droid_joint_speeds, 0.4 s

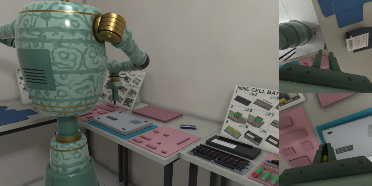R joints 62 7 -88 72 90 -96 -59, 441 -3 120, 1 -1 -100, -41 -91 0, 14. L joints 42 90 -71 131 90 -79 18, 264 387 199, 1 0 -100, 76 64 1, 22. Torso joints 468. Base. Camera -842 -786 506, 88 42 -22, 43 -90 1

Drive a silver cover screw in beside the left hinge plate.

[0.03, 0.01, -0.04, 0.02, 0.01, 0.05, -2.20, 1.00, 0.00, 0.01, 0.00, 0.01, 0.01, -0.01, 0.00, 0.80, -0.003, 0.000, 0.000, 0.000]
